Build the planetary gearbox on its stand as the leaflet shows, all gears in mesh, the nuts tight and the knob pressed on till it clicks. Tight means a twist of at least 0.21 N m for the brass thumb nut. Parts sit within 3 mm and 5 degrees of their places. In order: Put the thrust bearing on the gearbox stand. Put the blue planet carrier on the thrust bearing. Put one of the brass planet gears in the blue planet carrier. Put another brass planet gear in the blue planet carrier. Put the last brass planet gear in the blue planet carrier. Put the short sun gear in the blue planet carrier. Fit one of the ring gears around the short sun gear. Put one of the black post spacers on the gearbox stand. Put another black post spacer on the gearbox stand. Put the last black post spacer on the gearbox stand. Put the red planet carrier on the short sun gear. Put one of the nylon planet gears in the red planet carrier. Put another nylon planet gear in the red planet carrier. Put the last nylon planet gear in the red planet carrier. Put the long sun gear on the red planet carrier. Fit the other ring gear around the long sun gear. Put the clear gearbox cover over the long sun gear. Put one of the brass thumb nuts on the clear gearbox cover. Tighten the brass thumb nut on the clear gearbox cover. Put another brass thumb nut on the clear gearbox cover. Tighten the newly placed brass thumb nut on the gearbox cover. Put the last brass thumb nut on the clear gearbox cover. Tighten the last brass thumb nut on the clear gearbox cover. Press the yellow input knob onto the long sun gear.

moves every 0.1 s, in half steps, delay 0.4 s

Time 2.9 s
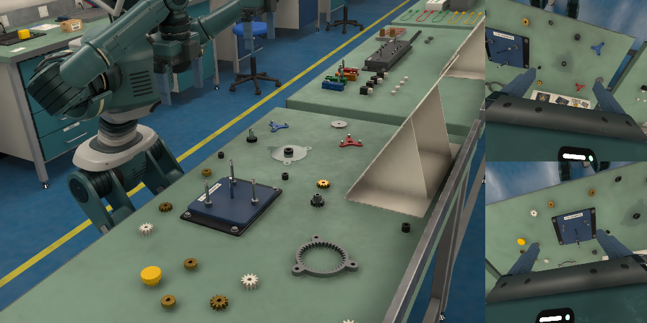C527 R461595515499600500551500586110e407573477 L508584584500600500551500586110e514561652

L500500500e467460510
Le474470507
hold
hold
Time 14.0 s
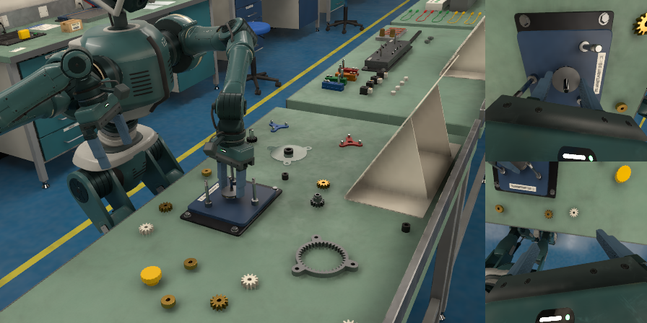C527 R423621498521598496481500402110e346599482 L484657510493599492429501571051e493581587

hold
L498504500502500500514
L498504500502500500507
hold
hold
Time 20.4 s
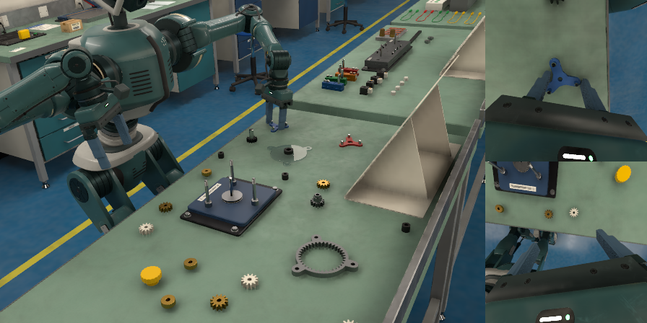C527 R423621498521598496481500402110e346599482 L519665627491599494445500583055e502592700

L500484500
L502466500
L500458498
L500458500
L500466500
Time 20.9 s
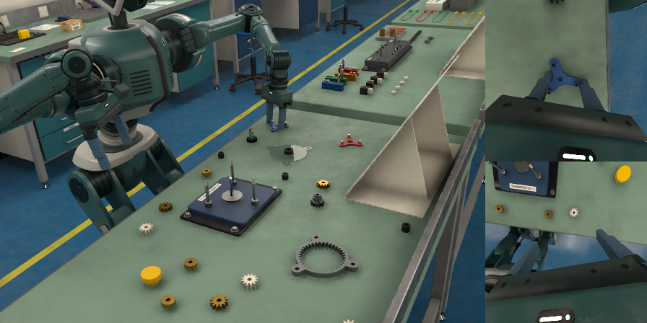C527 R423621498521598496481500402110e346599482 L519665627491599494445500583055e502592700

L500478500
hold
hold
L500500500
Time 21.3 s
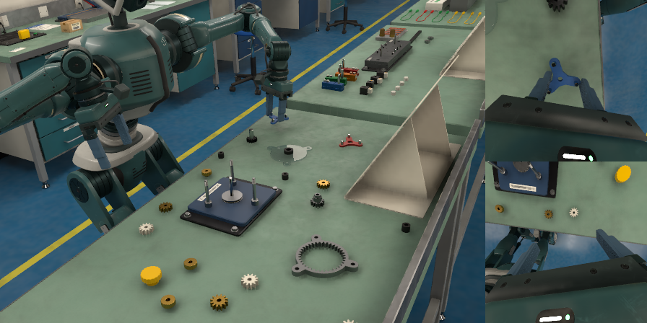C527 R423621498521598496481500402110e346599482 L519657627491599494445500583055e500591701

hold
hold
L500480500
L500456498
L498430491500498498500
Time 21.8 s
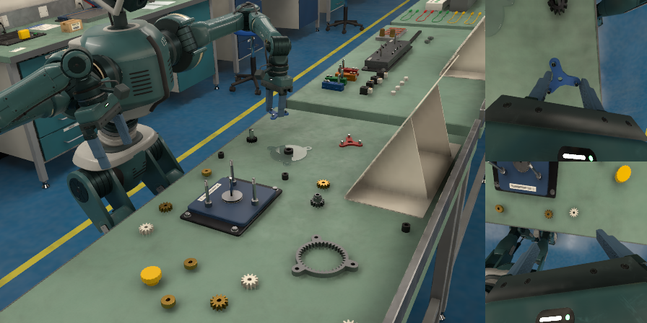C527 R423621498521598496481500402110e346599482 L519654627491599494445500583054e500591701

L494416476e511468484
L482432446500494500500e528450459
L472458415500490500500e546448434
L467480398500488500500e551450414
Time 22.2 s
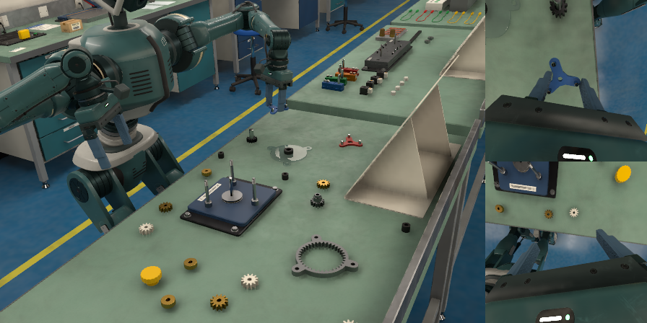C527 R423621498521598496481500402110e346599482 L519647627491599494445500583054e500590701

L466496393500488502500e549456406
L466500393498488502500e540460398
L466500393498486500500e533464394
L466500393498486500500e526472391
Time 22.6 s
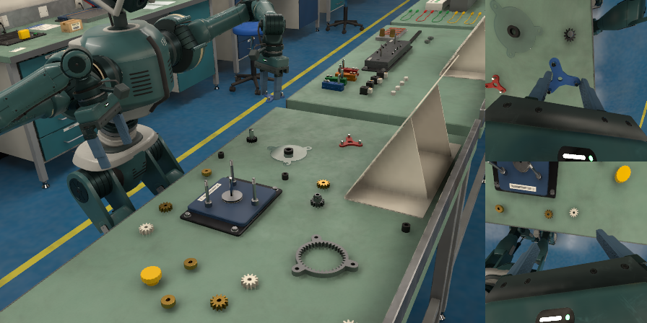C527 R423621498521598496481500402110e346599482 L514634612493600494440500580054e506581693

L466502391498488500500e516476387
L468502392498488500500e508480385
L468500392498488500500e500484388
L467500390498488500500e491490388
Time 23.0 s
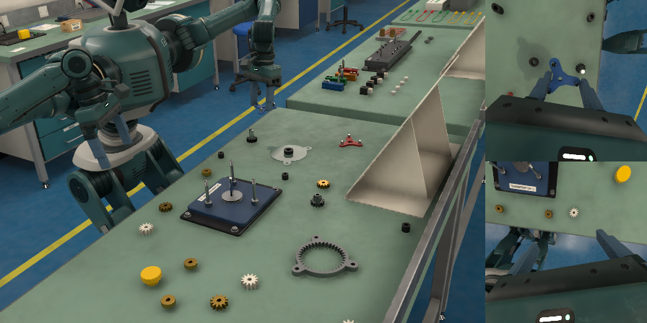C527 R423621498521598496481500402110e346599482 L506634588493600494433500574054e515571669

L467500390498488500500e483496389
L469500390498488500500e476500391
L468500392498488500500e469504396
L467500390498486500500e461508397
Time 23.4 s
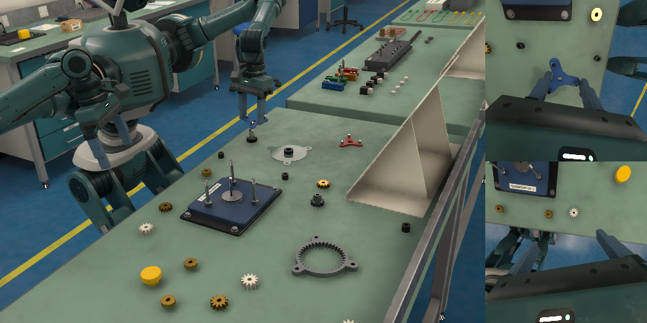C527 R423621498521598496481500402110e346599482 L498634564493600493426500567054e517567644

L469500390498486498500
L471502397496488497500
L473504407496490499500
L480510427498492500500
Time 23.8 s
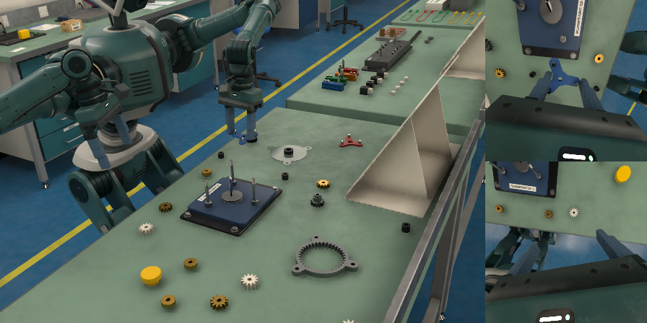C527 R423621498521598496481500402110e346599482 L490634540494600492420500560054e512566619

L486518444498494500500
L493528464
L498534479498498500500
L500530490
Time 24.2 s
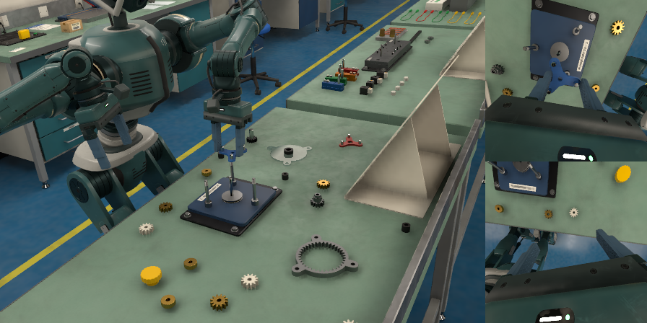C527 R423621498521598496481500402110e346599482 L483635519495599491415500553054e501570599

L501522496
L500512500
hold
hold
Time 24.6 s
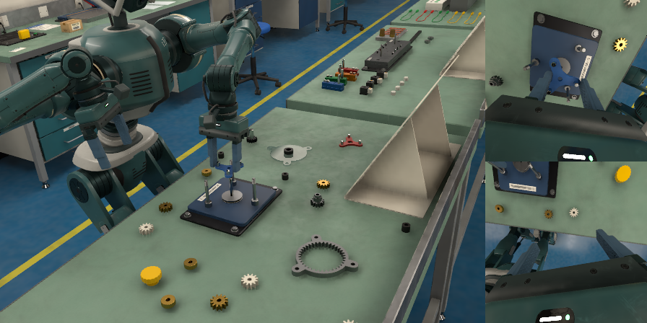C527 R423621498521598496481500402110e346599482 L481641512495599491414500551054e496576591

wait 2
L502504500
L504508501
L504510501
L502510498
L500510500
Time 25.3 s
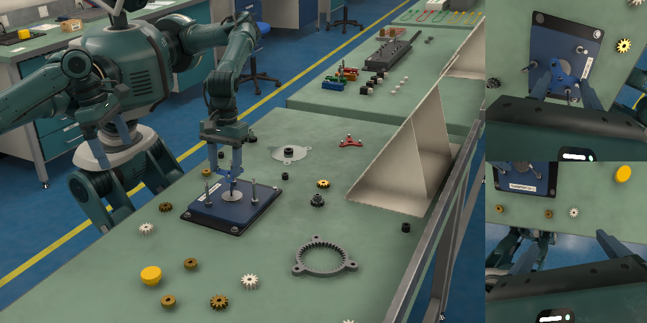C527 R423621498521598496481500402110e346599482 L481643511495599491414500551054e496577590

L500508500
L500504500
hold
hold
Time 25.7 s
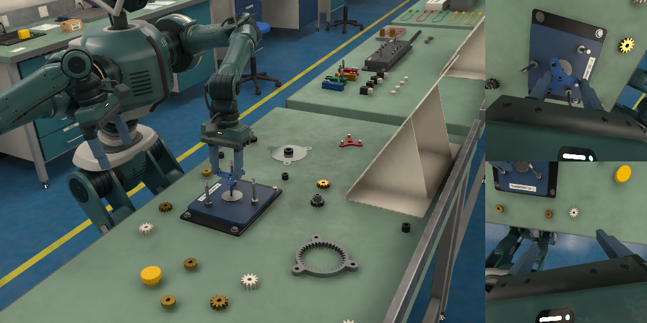C527 R423621498521598496481500402110e346599482 L482645511495599490414500551054e496578590

L500512500
L500526500
L500532502
L500534500
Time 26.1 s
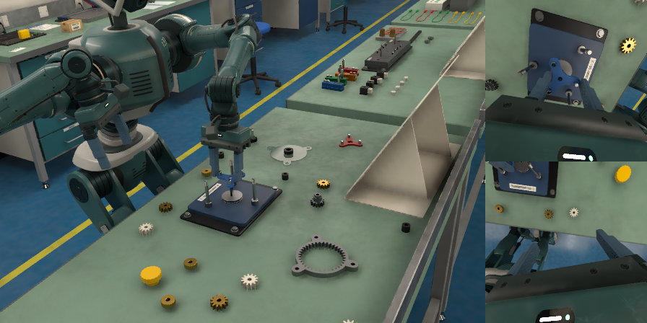C527 R423621498521598496481500402110e346599482 L482647511495599490414500551054e496579590

L500532500
L500526500
L500518500
L500512500
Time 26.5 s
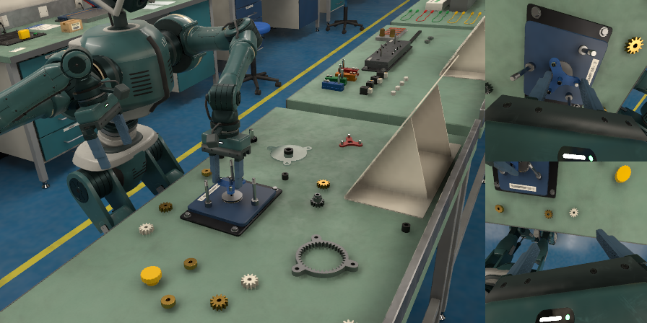C527 R423621498521598496481500402110e346599482 L482652511495599490414500551054e497581590

hold
hold
hold
L500502500502500500514
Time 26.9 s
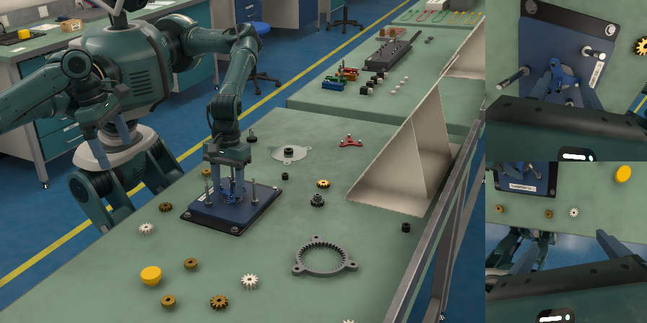C527 R423621498521598496481500402110e346599482 L482658511495599491414500551054e497585589

L500502500500500500507
hold
hold
L500500500
hold
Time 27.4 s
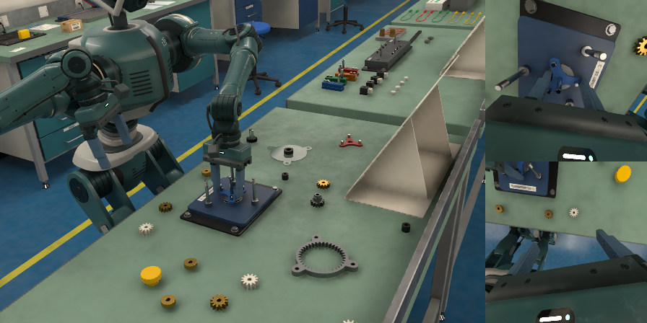C527 R423621498521598496481500402110e346599482 L482658511495599491414500551061e497585589

hold
hold
L500492500
L500476500
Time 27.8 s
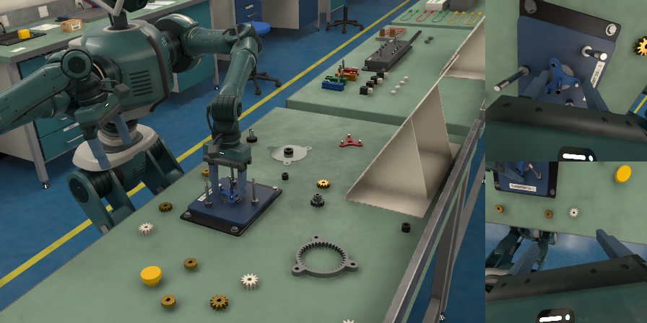C527 R423621498521598496481500402110e346599482 L482658511495599490414500551062e497585589

L500460500
L500448500
L500444500
L500448500e493468503
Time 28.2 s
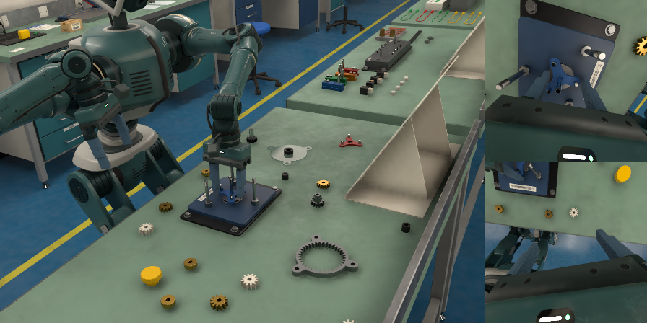C527 R423621498521598496481500402110e346599482 L482657511495599490414500551061e497585589

L500460500
L500474500
L500486500
hold
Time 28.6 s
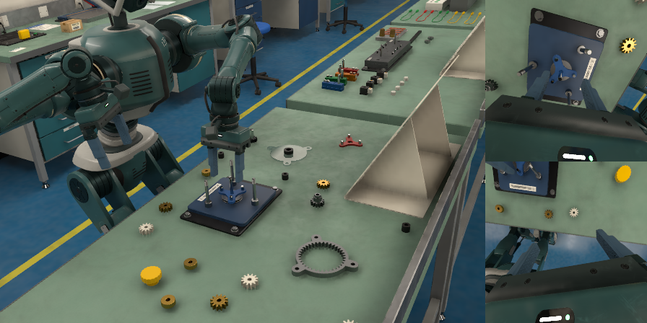C527 R423621498521598496481500402110e346599482 L482645511495599490414500551061e497579590

hold
hold
hold
hold
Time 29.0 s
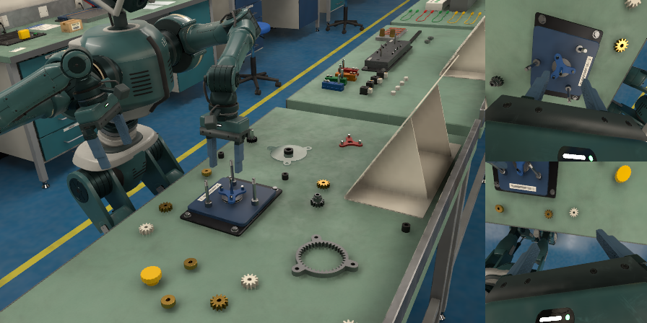C527 R423621498521598496481500402110e346599482 L482640512495599490414500551061e496575591

R502500498
R513498496
R529498489502498500500
R542498482
R550500475
R549500471e529462487 Le500500502
R541500469498502500500e522462492
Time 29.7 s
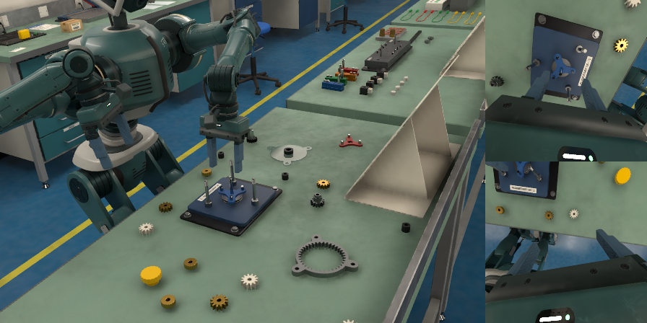C527 R425621497521598497482500402110e347598482 L482640512495599490414500551061e496575591

R530498471e515466497
R515500485498502500500e507488497
Re504500499
hold
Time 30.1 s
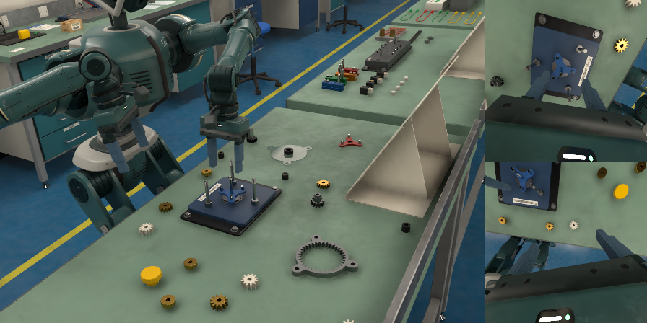C527 R435621492520598498482501402110e353592478 L482640511495599490414500551061e496575591

hold
hold
R502518511502502502460 L503498517500494500500
R504536521501506506460 L506494540500488500500
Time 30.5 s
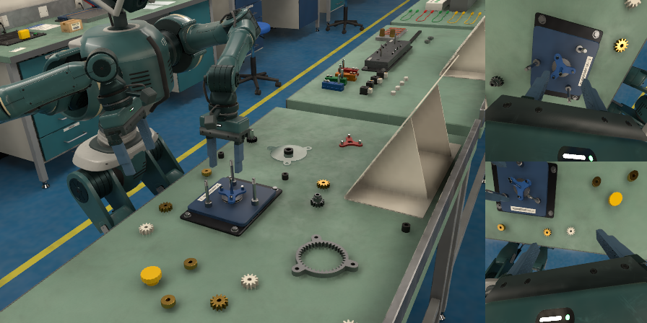C527 R438621488520598496481500402110e356587477 L482640511495599490414500551061e496575591

R508556534502508511460 L514490566500482502500
R509574547504510513460e537490487 L516488585500476502500
R512586551505514515500e552484484 L518486597500474502500
R512588551505514515500e563488482 L518484603500472502500
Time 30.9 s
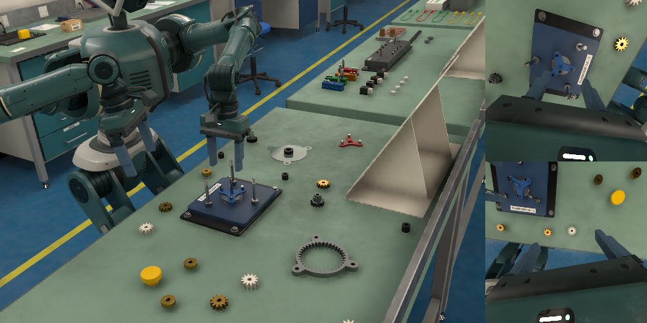C527 R438624490519598496480500402101e356587477 L482640514495599490412500548061e497575592

R511578547504512511500e562492486 L520484608498470502500
R509566538504510509500 L518484607498470502500
R505554527503506507500 L518484605500472502500
R502546519503504505500 L518484603500472502500
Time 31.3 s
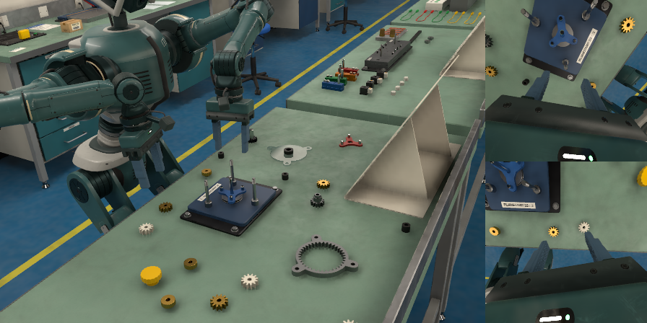C527 R441641500508600498471500404065e364584475 L486637533497599488405500532061e506567608

R502534511e517516495 L518484605500470502500e501480610
R502520502e507518497 L518484605500470502500e494484613
R500510500 L520484604500472500500
L520484604500472500500
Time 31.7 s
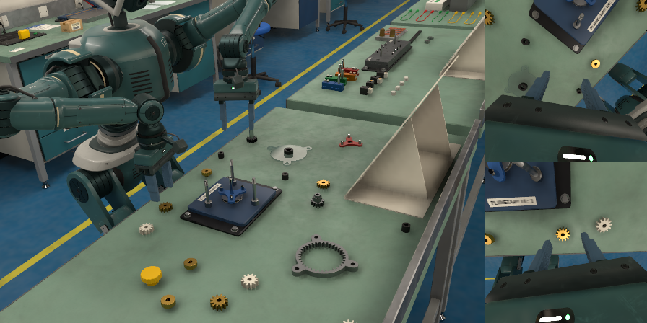C527 R442655508501600500465500406056e377582472 L490633556499599485400500510061e512559631

L520484606498470500500
L520484606498470500500
L522484604500472500500e460540619
L522484604500472500500e455558615
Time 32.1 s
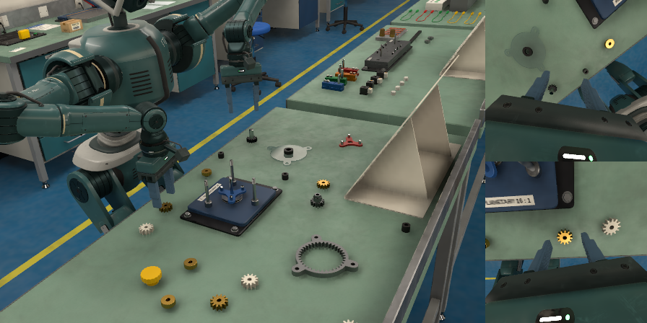C527 R442659509500600500464500407056e380585471 L495630580502599484401500487061e511556656

L520484604500472498500e456590610
L520484604500472498500
L522484598500472500500
L521486592500474498500
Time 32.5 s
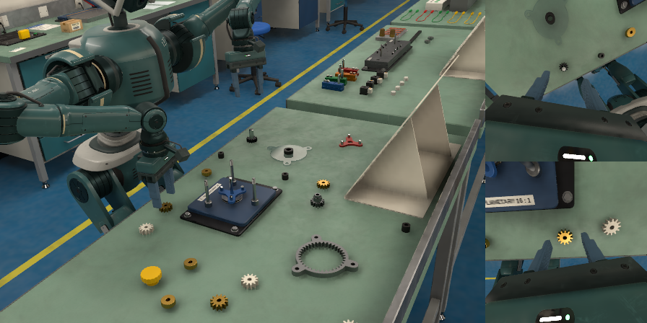C527 R442659509500600500464501407056e380585471 L500626603506598482406500466061e505563684

L518490577502478498500
L515490560502484498500
L510492541502490500500
L507496526502492500500
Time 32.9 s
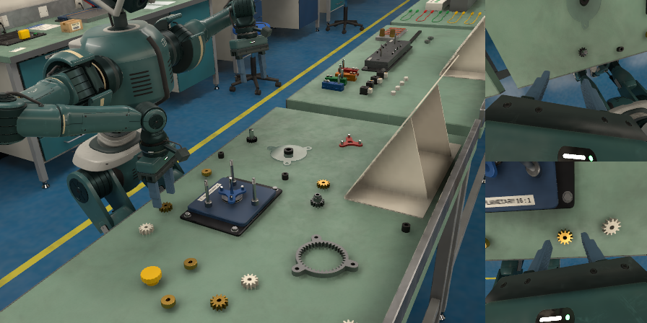C527 R442659509500600500464501407056e379585471 L504623626511598482415499447061e494585706

L504498513
hold
hold
R499510504500502502494
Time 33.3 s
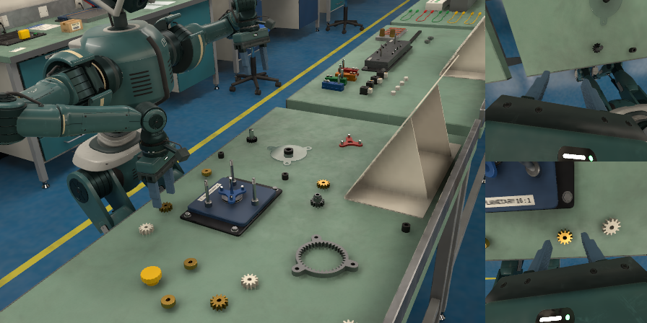C527 R442659509500600500464501407056e379585471 L506621637513598484422500438061e486600712

R497520506500504502500
R497526504500504500494
R500526502
R500520500498500500496
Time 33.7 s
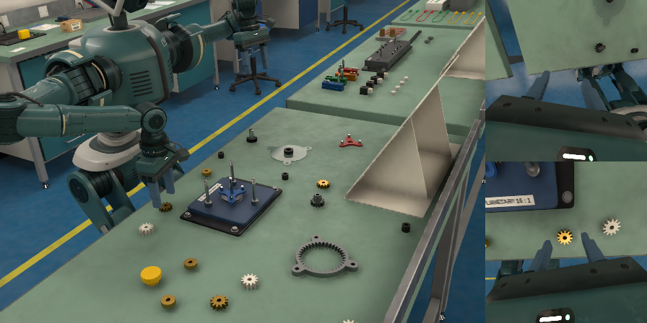C527 R442659509500600500464500407056e380585471 L506621638513598484423500437061e485601713

R500514500
R500508500500500500500
R500504500
hold
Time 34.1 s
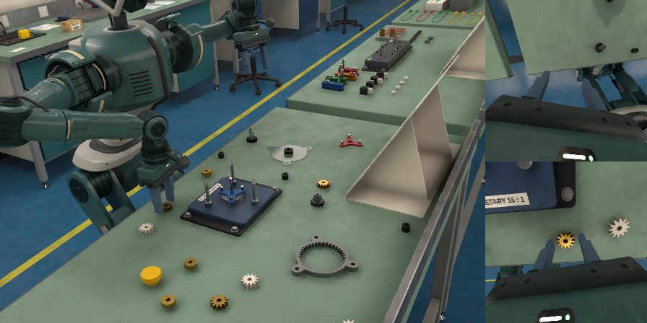C527 R442665509500600500462500407042e382587471 L506621638513598485423500437061e485601713

hold
R500500500500500500494
hold
R500500500500500500494
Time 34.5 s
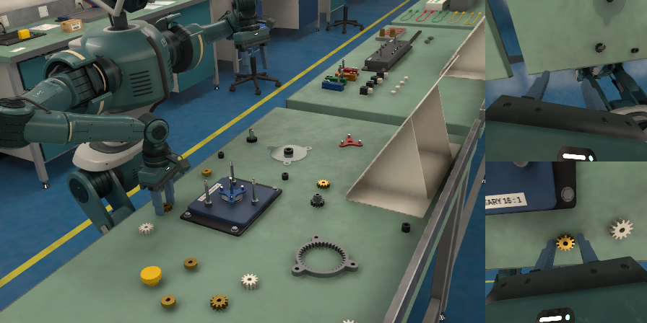C527 R442666509500600500462499408042e382587471 L507621638513598485423500437061e485601713

hold
R500500500500500500494
hold
R500496500500500500494
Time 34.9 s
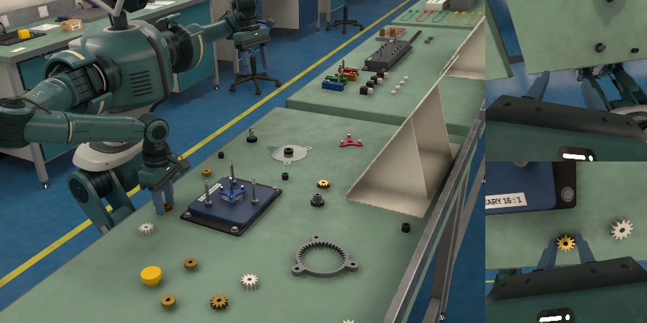C527 R442666510500600500462500408033e382587471 L507621638513598485423500437061e485601713

R500482500
R500468500
R500458500
R500456500
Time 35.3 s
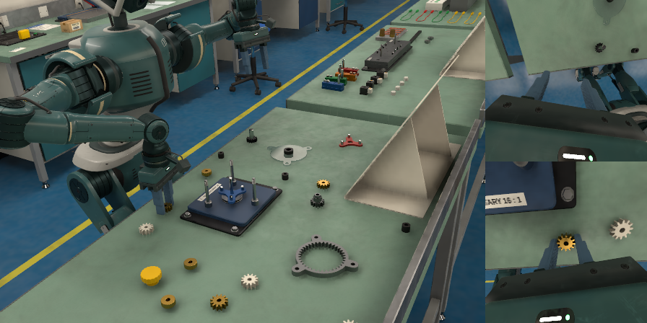C527 R442666510500600500462499408032e382587471 L507621638513598485423500437061e485601713

R500466500
R500480500
hold
R502498500
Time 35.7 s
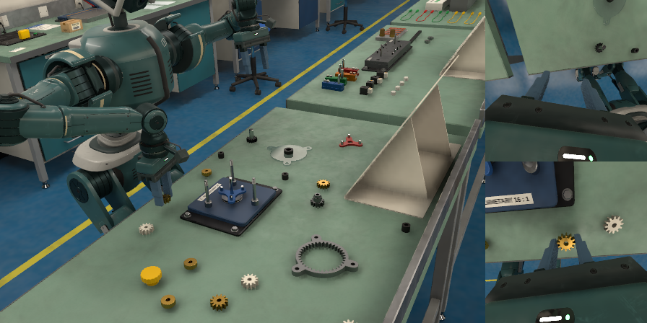C527 R442659509500600500462500408032e380586471 L507621638513598485423500437061e485601713

hold
hold
hold
R500480500
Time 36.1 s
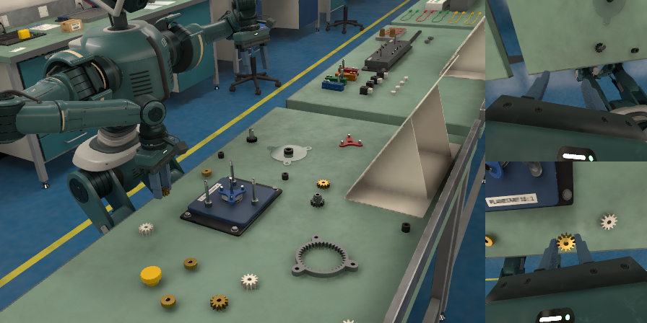C527 R442655509500600500462500408032e379585472 L507621638513598485423500437061e485601713

R504458501e497480504
R524440505502502500500e519464506
R552434506502506500500
R582454510500508500500
R602480512500510500500
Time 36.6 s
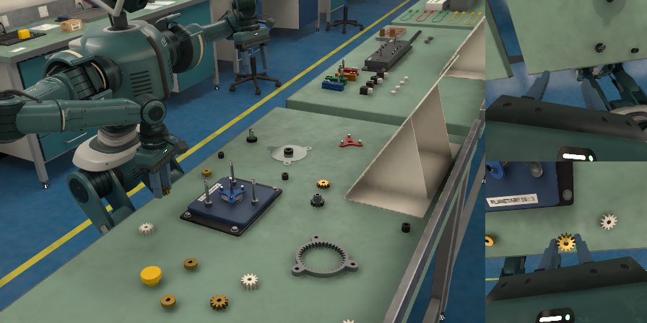C527 R442653509500600500462500407032e379584472 L507621638513598485423500437061e485601713

R600496511500510500500
R589504511500510498500
R569512510500508498500
R552520506498506498500
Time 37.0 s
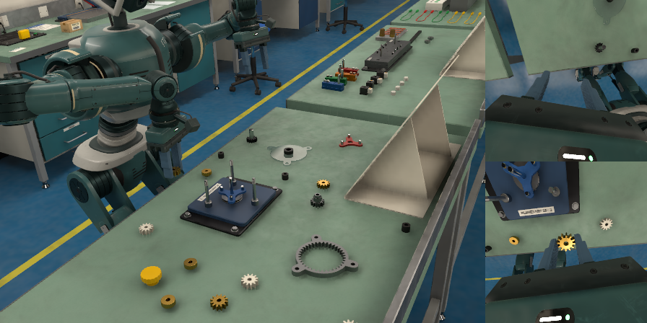C527 R453641511500600500459500409032e389576473 L506621638513598485423501437061e485601713

R532530502
R518536502e520510504
R508532500e512506502
R502522500
